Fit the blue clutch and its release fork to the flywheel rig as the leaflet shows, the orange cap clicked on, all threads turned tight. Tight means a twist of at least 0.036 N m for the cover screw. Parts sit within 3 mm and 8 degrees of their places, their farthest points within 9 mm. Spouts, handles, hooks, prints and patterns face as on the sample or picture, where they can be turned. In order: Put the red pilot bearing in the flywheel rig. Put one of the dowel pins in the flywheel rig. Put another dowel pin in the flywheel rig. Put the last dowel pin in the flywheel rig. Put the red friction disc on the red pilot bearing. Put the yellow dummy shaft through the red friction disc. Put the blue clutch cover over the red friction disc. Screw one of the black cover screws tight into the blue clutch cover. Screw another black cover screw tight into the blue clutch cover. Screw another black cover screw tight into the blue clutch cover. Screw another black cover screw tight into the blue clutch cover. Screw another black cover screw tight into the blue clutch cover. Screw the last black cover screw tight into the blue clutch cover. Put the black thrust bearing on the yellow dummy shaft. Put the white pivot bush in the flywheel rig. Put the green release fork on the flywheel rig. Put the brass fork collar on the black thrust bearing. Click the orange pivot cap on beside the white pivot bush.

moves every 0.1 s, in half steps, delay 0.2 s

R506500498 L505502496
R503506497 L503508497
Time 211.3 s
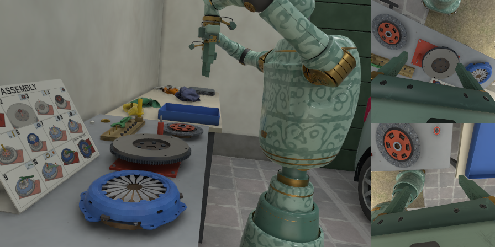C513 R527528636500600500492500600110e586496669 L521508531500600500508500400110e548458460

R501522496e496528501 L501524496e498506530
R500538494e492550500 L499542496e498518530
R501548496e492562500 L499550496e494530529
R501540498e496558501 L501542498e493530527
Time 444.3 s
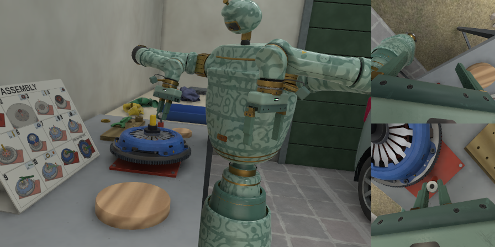C513 R478569544482596480423499564020e446506609 L554553436500600499421499439110e626508432

hold
hold
R498504494500500500500
hold
R499504496500500500508
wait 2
R502504499505500495500
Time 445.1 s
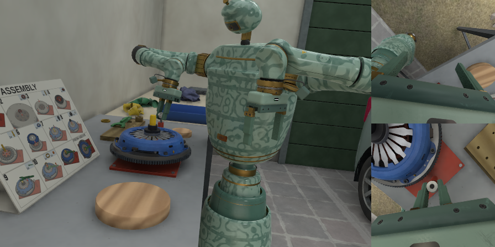C513 R478569544482596480423499564021e446506609 L553553436500600499421499439110e626508432

R505504503510500491500
R508504506514500490500
R508504508514500490500
R508504508510500491500
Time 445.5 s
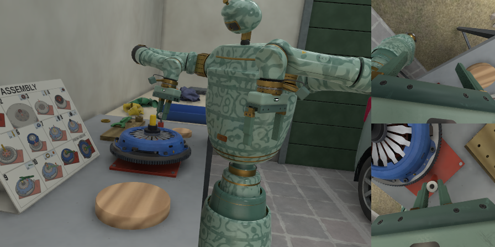C513 R479569544486598485423499564021e446505608 L553554436500600499421499439110e626508432

hold
R505504503
R505504503502500499500
hold
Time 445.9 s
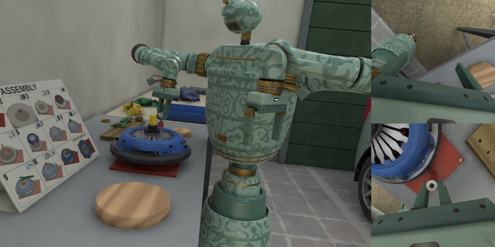C513 R479569545489599488423499564021e446505608 L553553436500600499421499439110e626508432

hold
R501504498
R498504494502500499510
hold
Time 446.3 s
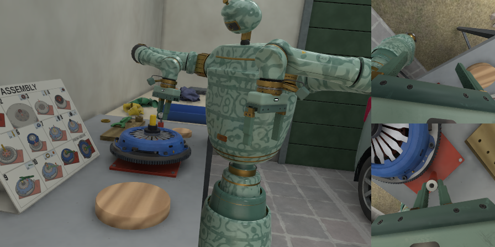C513 R479569545489599488423499564021e446505607 L553553436500600499421499439110e626508432

hold
hold
hold
hold
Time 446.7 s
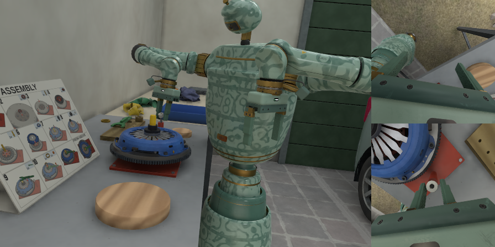C513 R479569545489599489423499564031e446505607 L553553436500600499421499439110e626508432

R499502496
hold
R497502497
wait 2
R499504496
hold
R499502496501500498500
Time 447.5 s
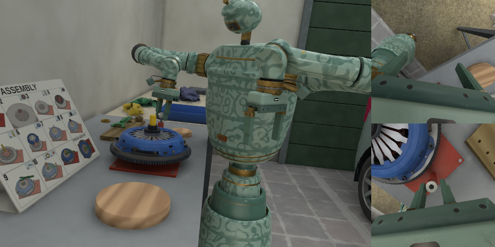C513 R479569545489599489423499564031e446505607 L553553436500600499421499439110e626508432

R499498496510500491500
R501496498520500484500
R501492498527500478500
R501492496530500475500
